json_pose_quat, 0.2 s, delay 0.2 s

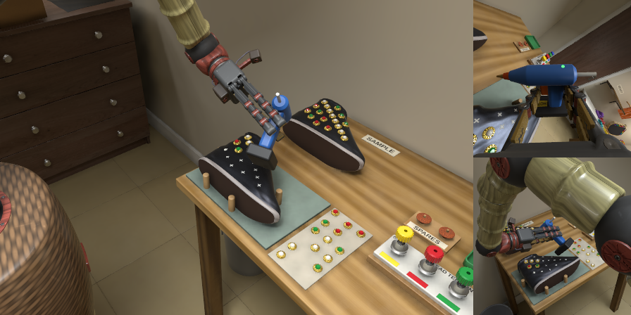R 639 8 202, 16 -93 -32, -44 -36 82, 46. Camera 226 -577 694, 38 68 -63, 88 -48 0
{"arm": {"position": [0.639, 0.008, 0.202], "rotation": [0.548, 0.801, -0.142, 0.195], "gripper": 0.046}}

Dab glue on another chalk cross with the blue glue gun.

{"arm": {"position": [0.740, -0.051, 0.189], "rotation": [0.454, 0.788, -0.283, 0.304], "gripper": 0.043}}
